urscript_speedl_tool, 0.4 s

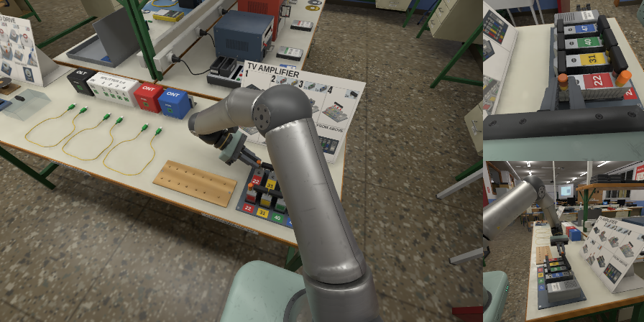R 50 592 428, 80 53 -28, -33 0 -94, 13. Camera 676, 0 81 59, 100 0 0

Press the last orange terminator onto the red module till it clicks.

speedl(in_tool([-0.010, 0.000, 0.007, -0.01, 0.00, 0.01]), a=5)
rq_move(255)
